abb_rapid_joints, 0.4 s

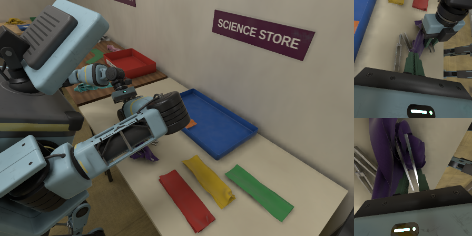R joints 136 13 -123 114 96 -49 168, 393 -10 25, -4 15 -99, -96 -27 0, 22. L joints 94 46 -65 108 105 -66 -43, 479 88 128, -7 -71 -70, -99 10 0, 2. Torso joints 367. Base. Camera 119 -638 714, 53 58 -62, 75 -66 2
T_ROB_R: MoveAbsJ [135.9,13.1,-122.7,113.6,95.8,-48.9,168.2], vmax, fine, tool0;
T_ROB_R: g_MoveTo 22.3;
T_ROB_L: MoveAbsJ [94.5,46.0,-64.7,108.0,104.6,-65.9,-42.8], vmax, fine, tool0;
T_ROB_L: g_MoveTo 1.6;
Set_torso [367.4];
Set_base [0.0,0.0,0.0];

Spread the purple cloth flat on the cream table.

T_ROB_R: MoveAbsJ [135.6,13.3,-122.9,113.7,95.6,-48.8,168.6], vmax, fine, tool0;
T_ROB_R: g_MoveTo 13.7;
T_ROB_L: MoveAbsJ [94.4,46.2,-64.6,108.1,104.6,-65.9,-42.8], vmax, fine, tool0;
T_ROB_L: g_MoveTo 0.0;
